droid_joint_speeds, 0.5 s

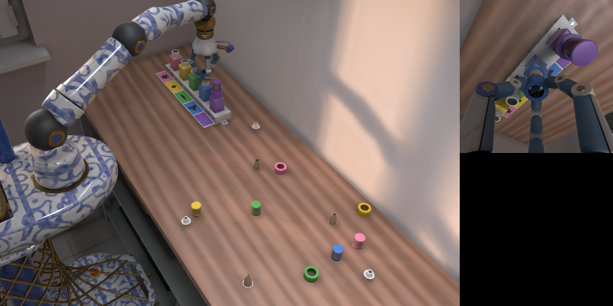R joints -14 58 9 43 -7 80 -172, 658 190 145, -2 1 -100, -98 -21 1, 31, tips 0 -24 146, 20 12 146, -21 12 146. Torso joints 577. Base. Camera -40 -1085 1110, 39 62 -69, 85 -53 1

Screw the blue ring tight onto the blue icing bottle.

[0.01, 0.04, 0.00, 0.08, -0.01, -0.11, 0.01, 0.88, 0.000, 0.000, 0.000, 0.000, 0.000, 0.000, 0.000, 0.000, 0.000, 0.000, 0.000, 0.000, 0.000]
